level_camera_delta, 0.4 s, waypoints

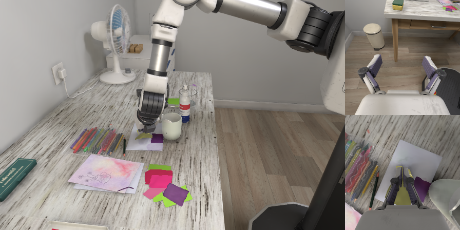R -108 480 727, -23 81 54, 92 0 40, 2. L 432 456 -12, -89 40 20, 20 -5 98, 96. Camera 503, 0 49 87, 100 -1 0

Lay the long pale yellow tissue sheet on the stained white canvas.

R501500500500500500526 L500500500500500500500
